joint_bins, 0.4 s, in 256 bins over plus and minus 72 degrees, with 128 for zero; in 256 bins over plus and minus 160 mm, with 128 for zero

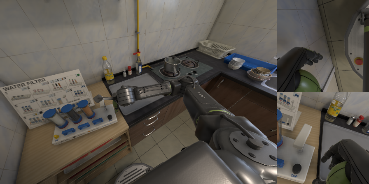R joints 72 34 -81 124 38 -88 100, 447 -47 992, 4 24 -97, 99 -17 0, 26, tips 15 18 124, 15 75 125, 7 43 74, -10 40 66, -21 40 60. L joints 25 29 -124 61 57 -37 105, 28 256 495, -76 -24 -61, -39 -59 71, 96, tips 15 12 123, 21 -106 124, 4 -106 125, -13 -107 122, -28 -104 102. Torso joints 473. Base. Head -25 45. Camera 96 -34 1444, 64 -30 -71, -42 -91 0

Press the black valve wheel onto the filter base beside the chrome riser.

141 128 141 136 153 127 112 68 128 128 128 128 128 128 128 128 128 128 128 128 128 128 128 128 128 128 128 128 128 128 255 128 128 128 128 128 128 128 128 128 128 128 128 128 128 128 128 128 128 128 128 128
